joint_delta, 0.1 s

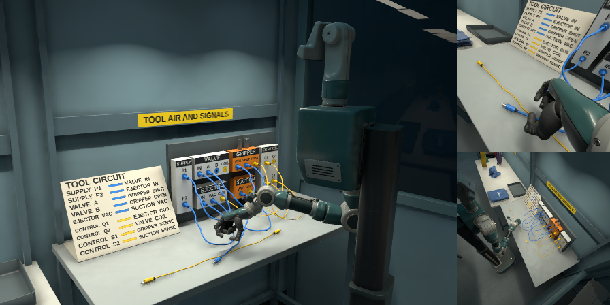R joints -7 12 -24 115 15 -57 26, 417 29 61, 0 43 -90, 99 14 6, 14, tips 17 26 107, 17 67 107, 6 44 74, -10 40 66, -21 39 60. Torso joints 853. Base. Camera -340 1050 661, 58 -79 -21, -81 -59 1

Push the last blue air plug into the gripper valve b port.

R512506439451455558588500t500500500i500500500m500500500r500500500l500500500 B500500500
